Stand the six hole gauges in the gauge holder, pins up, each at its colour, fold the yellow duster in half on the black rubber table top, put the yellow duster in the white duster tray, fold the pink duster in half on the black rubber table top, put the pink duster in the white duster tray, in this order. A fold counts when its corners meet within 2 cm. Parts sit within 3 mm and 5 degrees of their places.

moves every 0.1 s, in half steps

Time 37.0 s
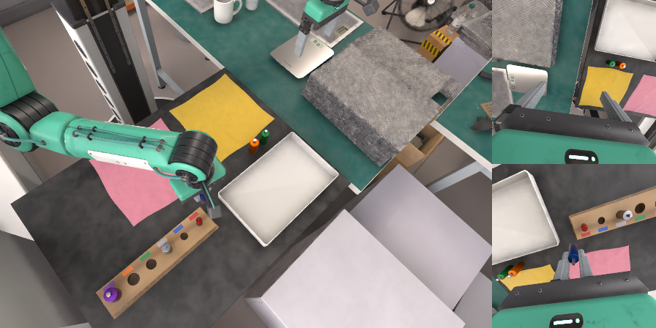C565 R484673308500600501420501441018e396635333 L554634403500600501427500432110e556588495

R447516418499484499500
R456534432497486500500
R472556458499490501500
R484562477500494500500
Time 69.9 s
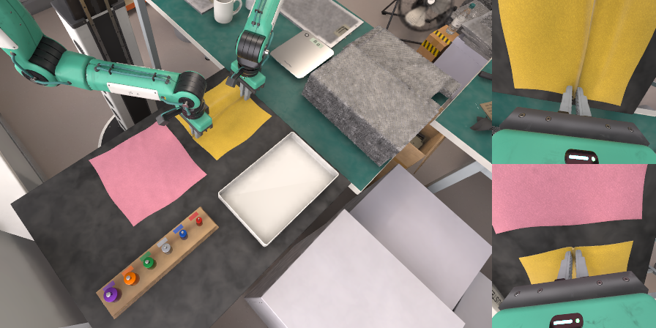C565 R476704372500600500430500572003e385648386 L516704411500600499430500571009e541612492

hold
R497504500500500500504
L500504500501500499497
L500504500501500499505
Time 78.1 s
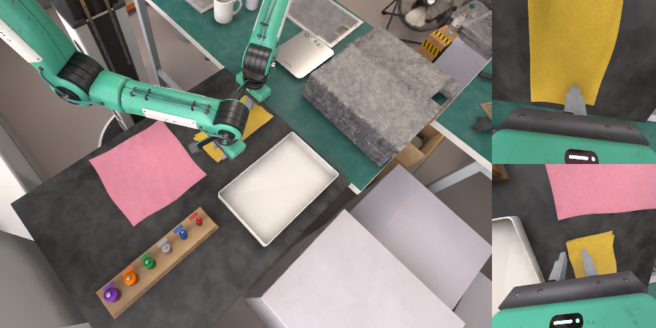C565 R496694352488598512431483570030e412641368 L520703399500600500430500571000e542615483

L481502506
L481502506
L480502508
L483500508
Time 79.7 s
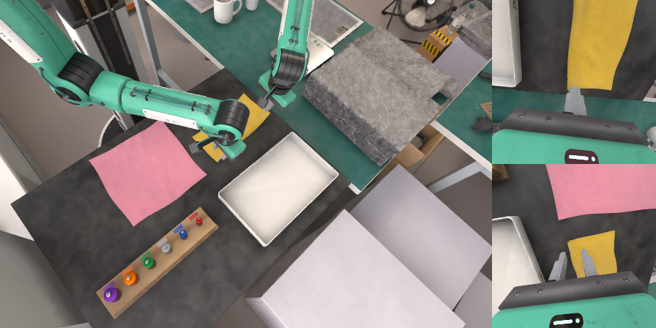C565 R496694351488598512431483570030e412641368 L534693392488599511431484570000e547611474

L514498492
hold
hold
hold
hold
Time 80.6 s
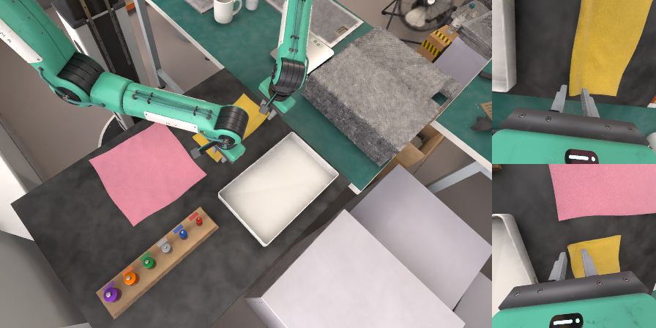C565 R496701352487598512428482567030e412641368 L533700392487598512428483567029e546613472

R499526501 L494524500
R497514500 L496514501
L497504500
hold
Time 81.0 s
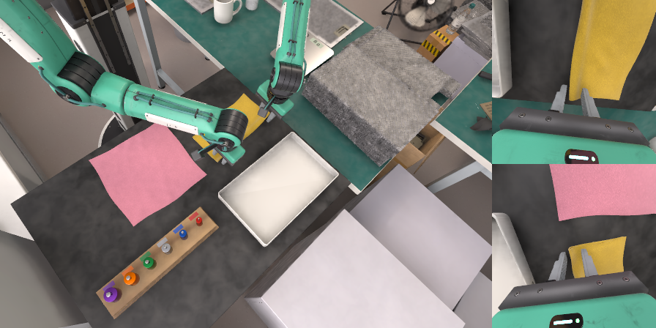C565 R496704352487599512428483567029e413641368 L533703392487599511428483567029e545614471

hold
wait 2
R497502500501500501471 L499502501501500501471
hold
hold
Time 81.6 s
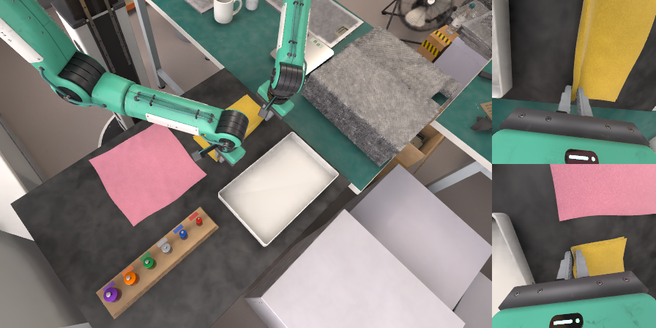C565 R496704352487598512428482567009e413641368 L533703392487598512428483567012e544614471

hold
hold
hold
hold
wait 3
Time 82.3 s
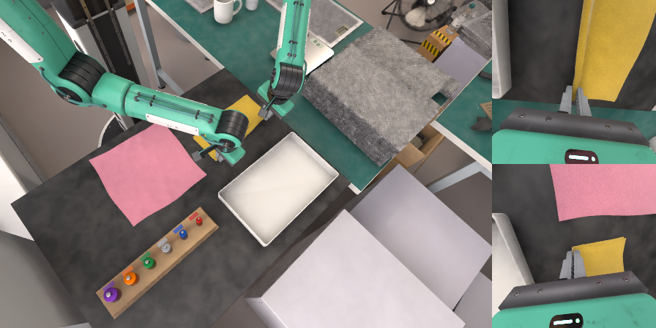C565 R496704352487598512428482567003e413641368 L533703392486598512428482567009e544614471

R497478500496500496500 L497478500496500496500
R496452498491500490500 L496452498491500490500
R493426498486500485500 L496424498486500485500
R492408500484500482500e467510500 L493406498485500484500
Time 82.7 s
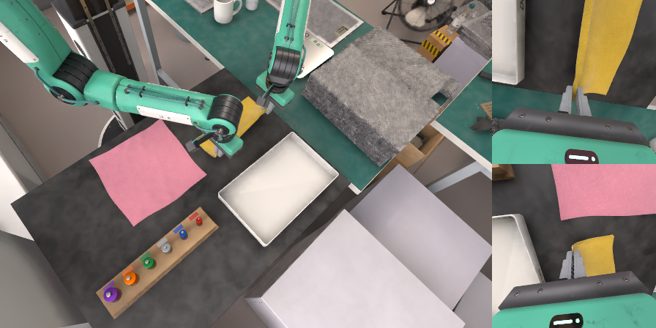C565 R495692351495600505427493568002e408643369 L532691392495600504427494568009e547611476

R493398498482500481500 L493396495482500481500
R496396493482500481500 L495396491482500481500
R499398484482502481500 L504398478482502481500
R504406469481506482500e498498480 L514406460482506481500
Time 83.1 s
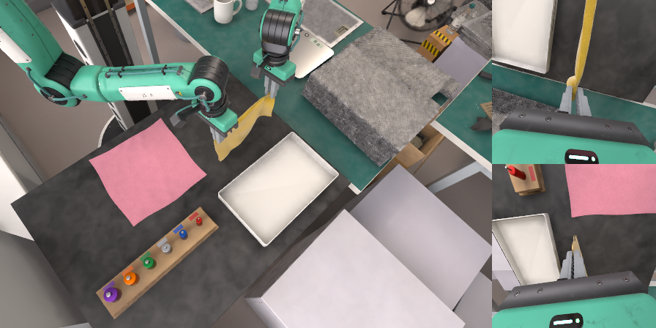C565 R495670349510599491428514569003e402644369 L533669388510599490428514568009e551604482

R511440447486510488500 L527440435486510485500
R521478432492512491500 L538478414492514491500
R533514426495512494500 L546514411495512494500
R543538428495508494500 L552538420495506494500
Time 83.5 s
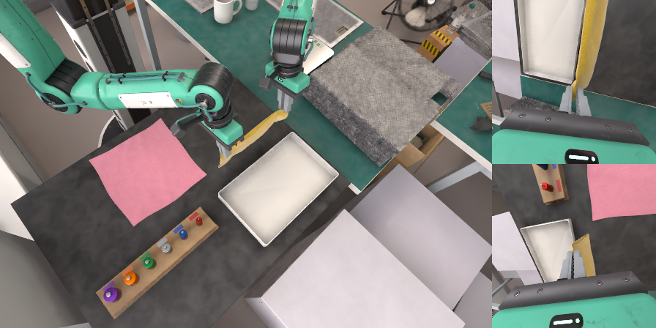C565 R501668334514598484435522573002e406643363 L542667370515598483435522573009e552604471

R551550431493504493500e528484466 L553552430493502493500
R554556434490500493500e531482463 L554558434493502493500
R555560433492500494500e537480466 L554562437493500493500
R555562433493500493500e542476469 L555564436492500494500
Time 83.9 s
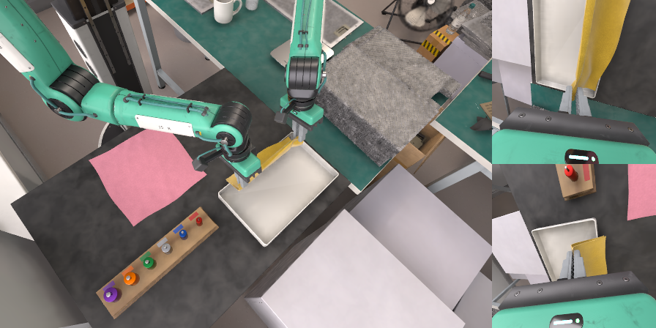C565 R514681319518596479437528572002e413639356 L555680355519596479437528572009e549608459

R552564439495500491500e542474472 L552566439492500494500
R549570441492500491500e546470474 L549570441493500493500
R546568444493500493500 L545568445493500493500
R545558448495500494500 L542560451495500494500
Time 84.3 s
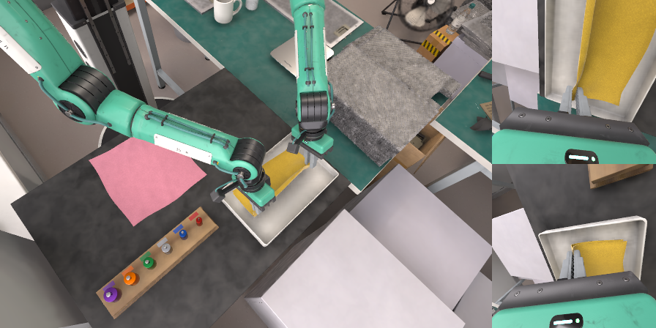C565 R525696306522594474438534571002e423632351 L566695342522594474438534571009e544612445

R534540460 L534542463
R521524473 L522524474497500497500
R508510488 L509510489
L500502500
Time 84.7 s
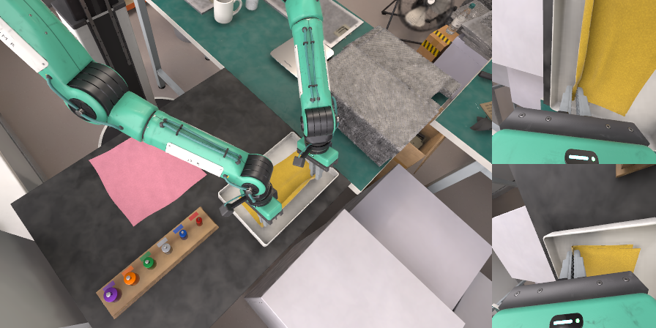C565 R529701301523594474439535571003e432626348 L571700337523593473439536570009e540613437

R497498503499500499500
hold
hold
hold
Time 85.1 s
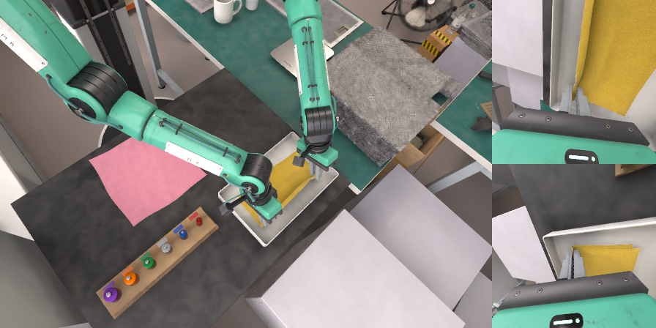C565 R529701301524593473439536571003e432626348 L571700337524593473439536570009e540614437

hold
R497498500500500500522 L497496500500500500515
hold
hold
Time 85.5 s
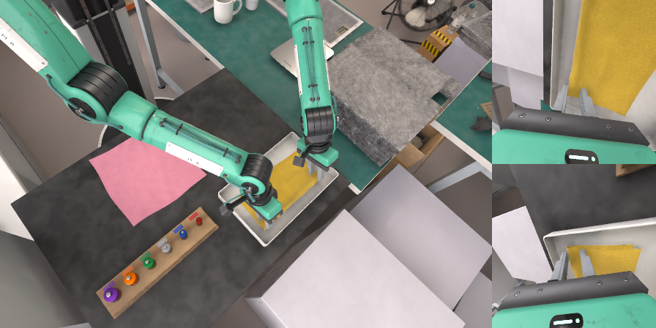C565 R529701301523593473439536571024e432626348 L571700337523593473438536570024e540613437

hold
R496494501 L499496501
R499478499 L500478497
R500458494 L499456496
R487438498501500501500 L486438499501500501500
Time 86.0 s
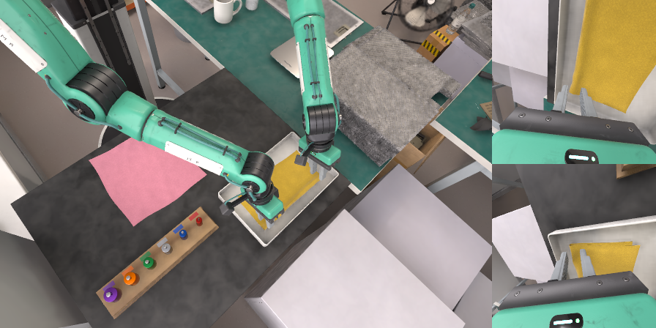C565 R530697301523593473439536571025e431626347 L571696337523593473438536570024e541612438

R463434507504500504500 L466434507506500503500e522478512
R430452515507500505500e441534497 L433452513507500505500
R404476520508500506500e422542501 L406476519507500507500
R392494521508500506500e415542508 L392492521507500507500
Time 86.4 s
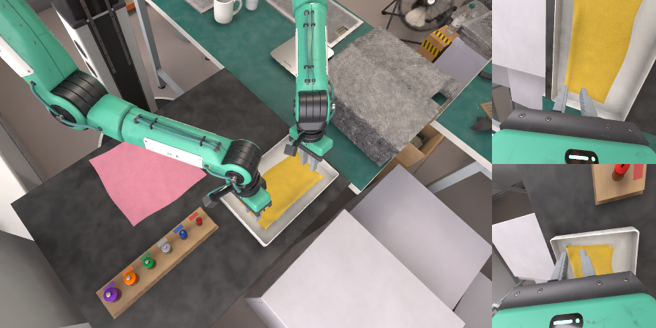C565 R519687303521595476438531572025e417634348 L561686339521595476438532571024e544611442

R391498524508500506500e416536512 L392496521508502506500
R393500525507500507500e417530513 L393500522508502506500
R394502524507502507500e419526512 L394500524507500507500
R393502522507502507500 L393500522507500507500
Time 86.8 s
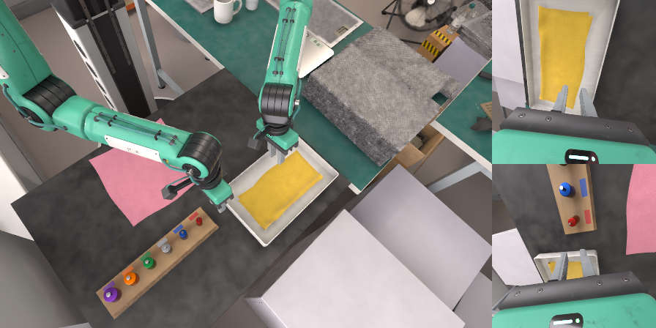C565 R493686308516597482437524574025e398642351 L535686344516597482436524573024e541615444

R391502524508500506500 L393500522508500506500
R390502525510500507500 L393498522508500506500
R393502525508500509500 L396500522508502506500
R393502525507500507500e414504513 L396500522507502507500
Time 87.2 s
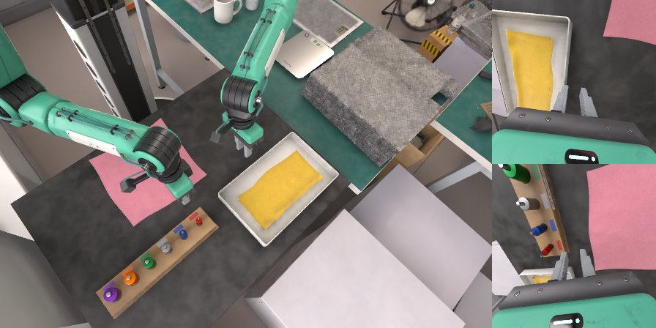C565 R470686314511599488436516575025e379645356 L511686349511599487436517575024e536620443

R394502524507502507500e413498512 L397500524507500507500
R393500522507502507500 L394498524508500506500
R393500525508500506500 L391500524508500506500
R393504525508500506500 L396502522507500507500
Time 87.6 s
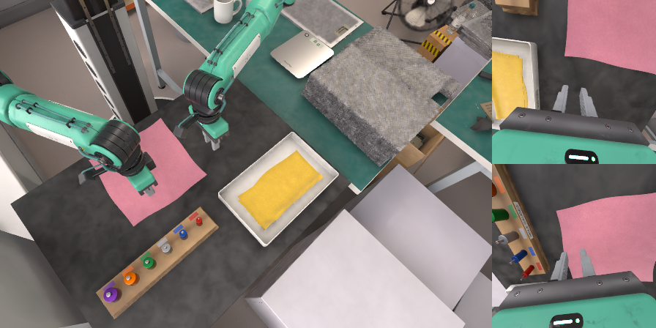C565 R446687319507600493436510576025e359644360 L488686354506600493436509576024e527626440

R396508525507500507500 L397506524507500507500
R404516523507500507500e424480515 L404514523508500506500
R417522519507502507500e434480511 L416522520508502506500
R441528513505502506500 L444528513505502506500
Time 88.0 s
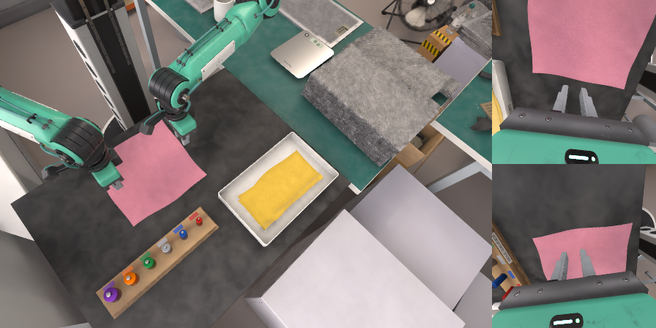C565 R425690323502600498436502577025e341640365 L467689359502600499436502577024e517631436

R473530509504500504500 L474528507
R491518505 L493518504
L498506504
hold
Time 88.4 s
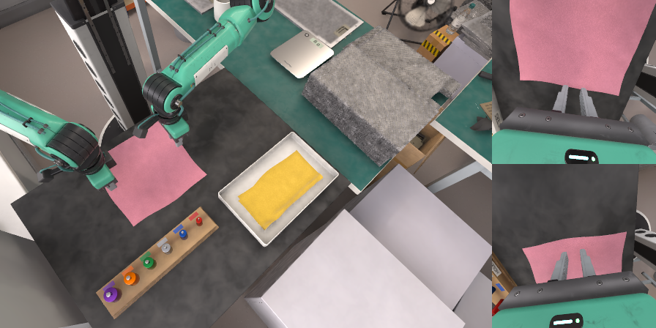C565 R422694324500600500436500577025e339639366 L464694359500600500436500577024e514633436

hold
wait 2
L501498501
hold
R503498503 L503498503
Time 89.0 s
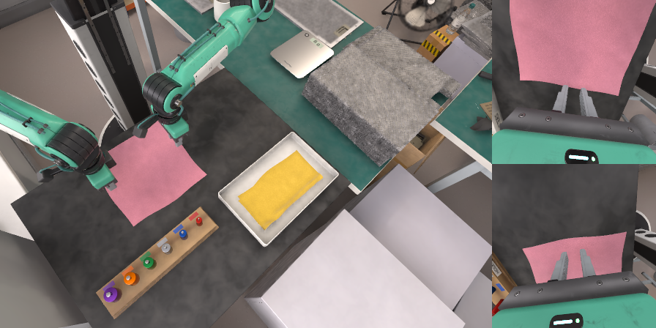C565 R421694324500600500436500577025e339639366 L464693359500600500436500577024e514633436

R504498504
hold
hold
hold
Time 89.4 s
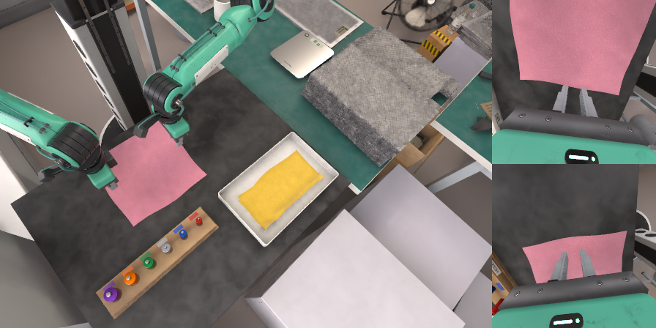C565 R422694324500600500436500577025e339639366 L464693359500600500436500577024e515633437

R499520499500500500517 L504520502500500500517e502498496
R497540494 L506540500
R499542496 L504542502
R500532500 L500534503
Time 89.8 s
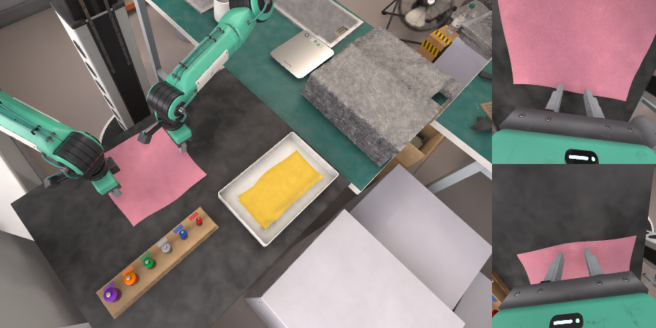C565 R422702323500600501436499577042e340640366 L465701359500600500436500577041e514633436

R500522503 L500524503
R500512503 L500512503
R499504501 L500504503
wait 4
R499502501 L501502501
hold
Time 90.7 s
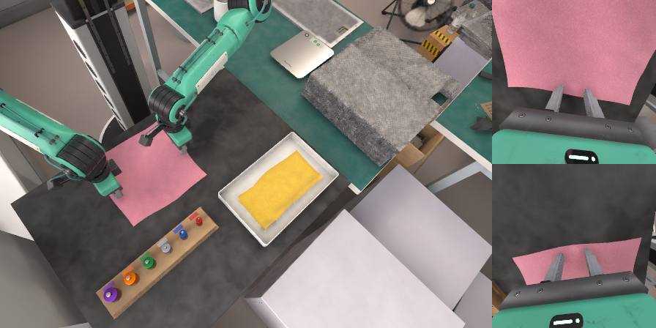C565 R422705323500600500436500577041e340640367 L465704359500600500436500577041e513634437

L500504503
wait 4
R499502501500500500490 L501504501500500500490
R499502501500500500490 L501502501500500500490
R499502501500500500490 L501502501500500500490
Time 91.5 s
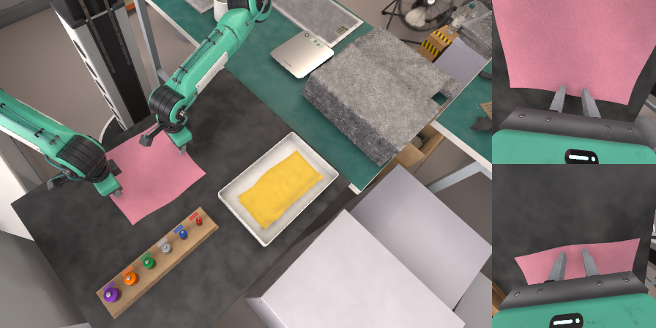C565 R422705323500600501436499577032e341640367 L465704359500600500436499577027e513634437

R499502501499500499490 L501502501499500499490
R499502501499500499490 L501502501499500499490
R500502503500500500490 L500502503500500500490
R501502501500500500490 L500504503500500500491
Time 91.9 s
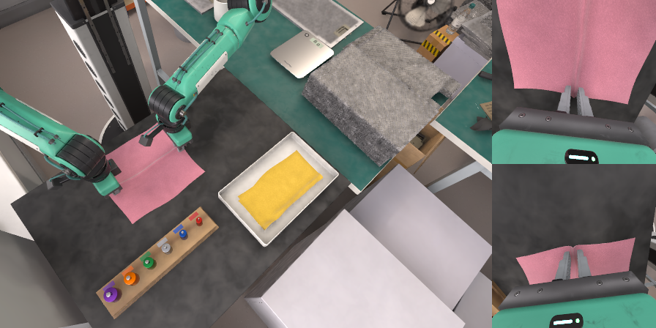C565 R422705324500600501436500577013e340640367 L465704359500600500436500577008e513634437

R500502500500500500493
L500504503500500500497
hold
L500504503500500500504
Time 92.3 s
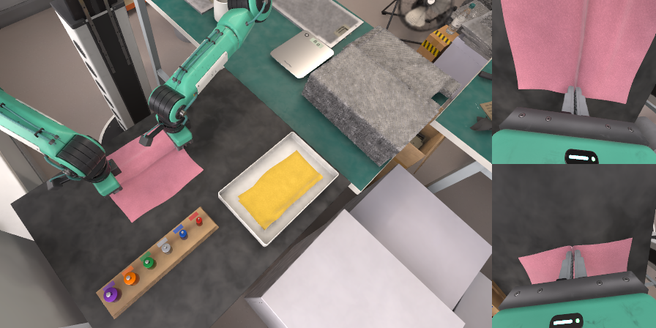C565 R422705324500600501436499577004e341640367 L465704359500600500436500577003e513634437

hold
L500502503
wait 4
R501502501500500500495 L500502503500500500495
hold
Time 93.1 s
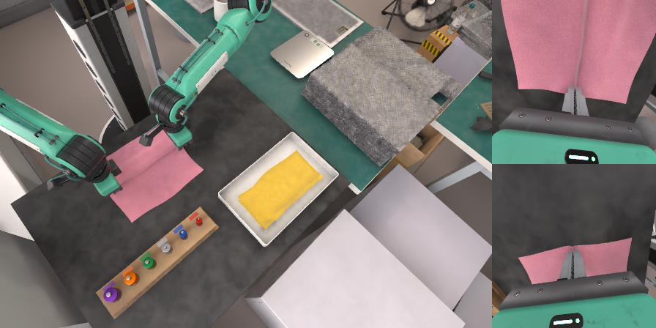C565 R422705323500600501436499577003e341640367 L465704359500600500436500577003e513634437

R499502501
hold
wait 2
R497482506499500499500 L495484507
R493460510496500498500 L492460512499500499500
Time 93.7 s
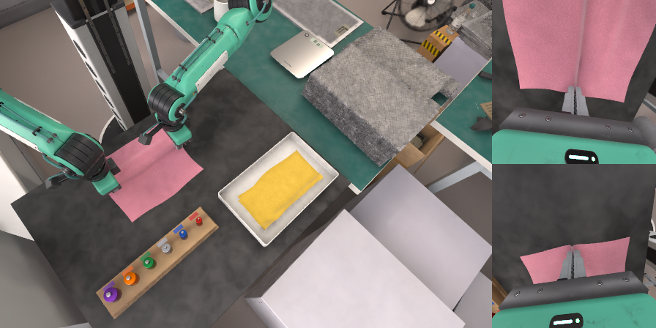C565 R421703324500600501436500577002e340640367 L464703360500600500436500577003e513634437

R488434516496500498500e472488502 L489434515497500497500
R484416521496500496500 L485416519496500496500
R482408522496500496500 L484406521496500496500
R485404522494500497500 L485402519496500496500
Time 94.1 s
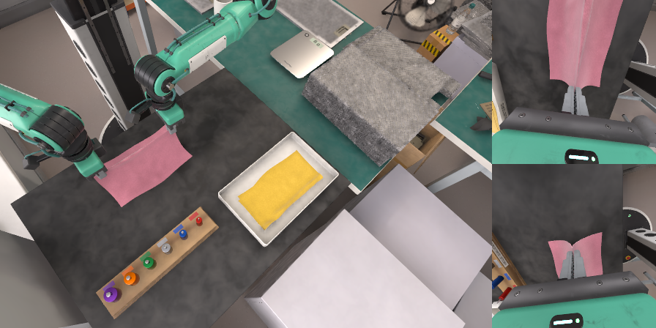C565 R418684328504600496436505577002e333637369 L461683364503600496436505577003e516632438

R491410514494500497500 L491410514496500496500
R498430504496500498500e495496486 L500430503496500496500
R519484480499500499500 L519486480
R540540455501500501500 L539542456
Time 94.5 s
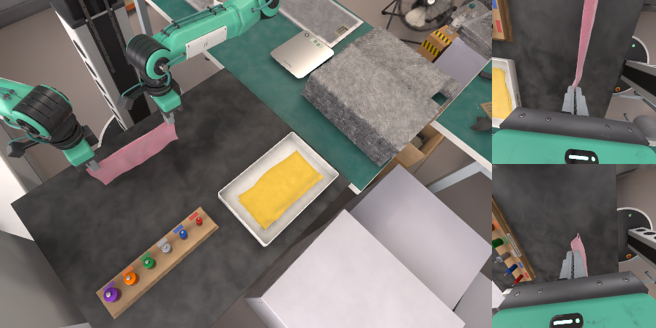C565 R420675325505600494436508577002e333636367 L463674361505600494436508577003e518630436

R551564443503500503500 L549566444503500503500
R551566443503500503500 L551566443504500504500
R546566447506500503500 L548568445504500504500
R543566449506500503500 L543568449504500504500
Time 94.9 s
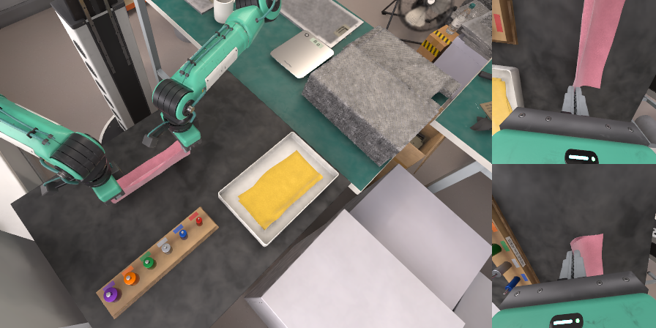C565 R431691313502600499436502577002e347641359 L474690348502600498436503577003e518629431

R542562451503500503500e560508461 L543564452504500504500
R539556454503500503500e557504461 L540558455
R531540463 L533542465
R521522475 L521524475500500500500
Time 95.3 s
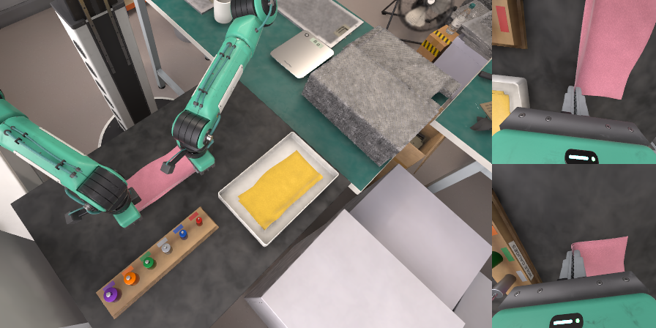C565 R439702303500600501436499577002e359642352 L482701339500600500436500577003e515628424

R510508491 L512510489
hold
hold
hold
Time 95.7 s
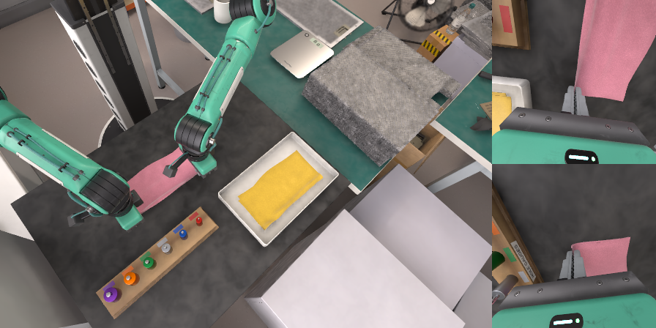C565 R439703303500600500436500577002e360642351 L482702338500600500436500577003e514627423

hold
hold
R499498501500500500527 L500498503500500500527
hold
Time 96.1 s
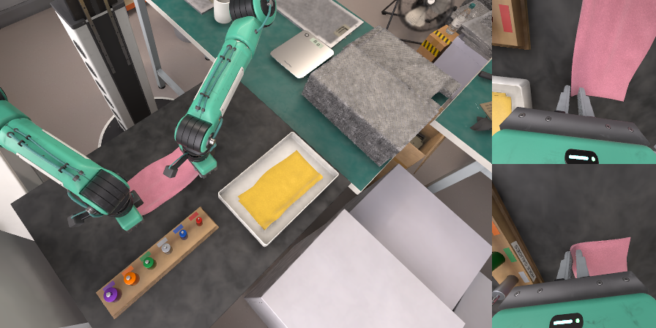C565 R439703302500600501436500577021e360642351 L482702338500600501436500577027e514627423

R500498503
hold
hold
R501488501504500504500 L500490500503500503500
R501478501510500507500 L500478500508500509500
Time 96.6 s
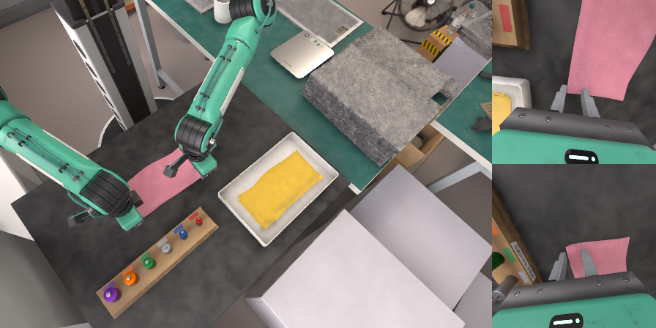C565 R439702302499600502436498577029e361642351 L482701338499600501436498577030e514627423

R503470500512500510500 L501468499514500512500
R501466499515500513500 L503466500515500513500
R501468499512500510500 L501470501512500510500
R501476501510500507500 L500478503510500507500
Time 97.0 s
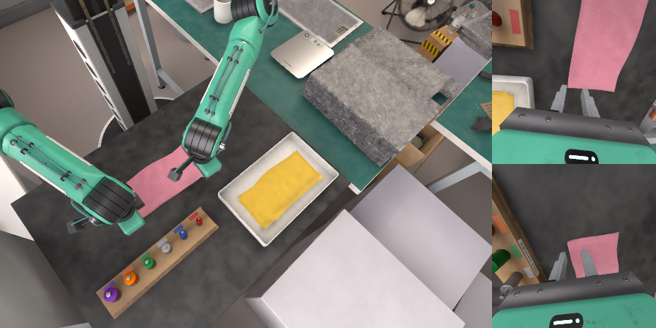C565 R440695302491599512437485576029e366641346 L483695338490599511436485576030e515625419

hold
R500494503
L500498503
R499498501
hold
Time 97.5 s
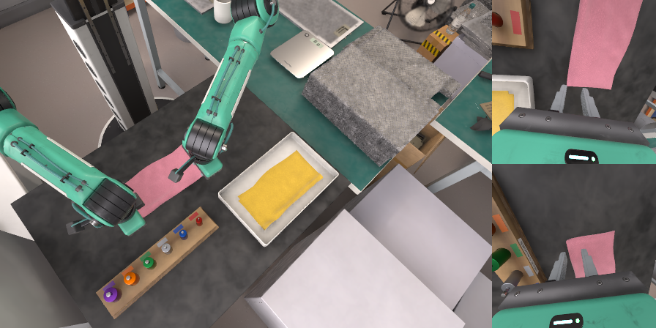C565 R440694302489598514437482576029e368641345 L483693338489598513437483575030e515624418

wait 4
L498500504
hold
hold
hold
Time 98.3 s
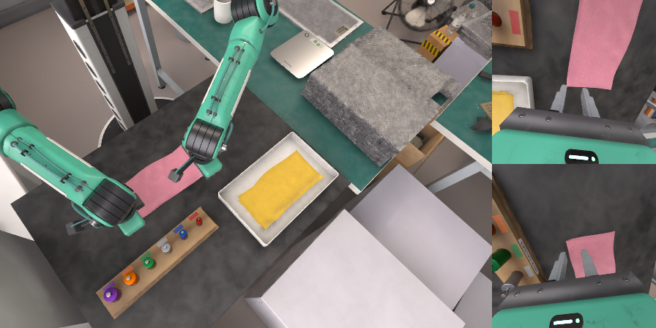C565 R440694302489598514437482576029e368641345 L483694338489598513437483575030e515624418

R500518500 L497516497
R499538499500502500500 L496534493500502500500
R499540499 L497540497
R500534500 L499534499
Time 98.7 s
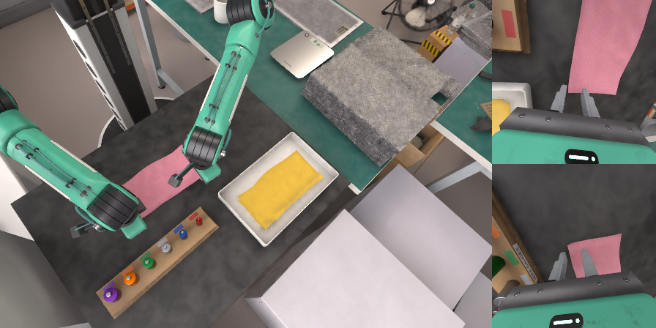C565 R439701301489598514438482576029e368641346 L482700337489598514437482576030e512625416

R500522503 L499522501
R500512506 L500512503
hold
R501502504
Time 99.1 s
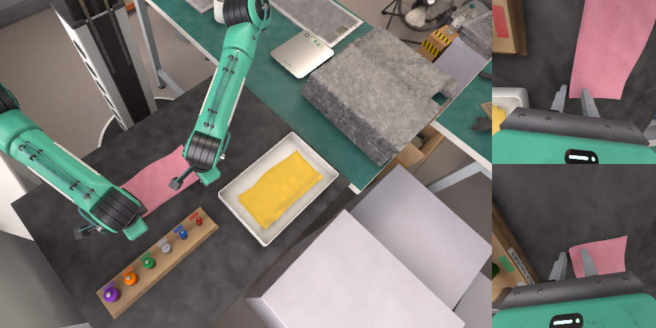C565 R439704301489598514438483576030e369642346 L482703336489598514437482576030e510625416

hold
hold
hold
R501502504500500500471 L500500503500500500471
hold
